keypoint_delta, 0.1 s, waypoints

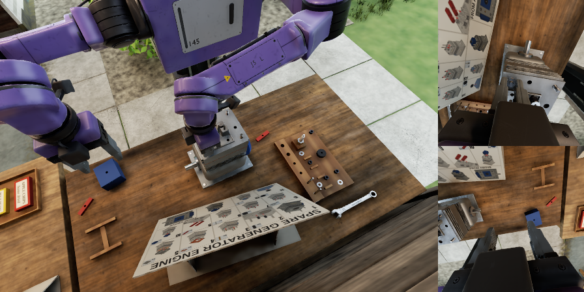R -271 412 185, 0 100 0, -91 0 -42, 60. L -55 514 258, 0 100 0, -42 0 91, 16. Base. Camera 1539, -3 89 46, 100 4 0

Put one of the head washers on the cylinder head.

R500500500500500501501500499 L500506500501501495498500504 B500500500
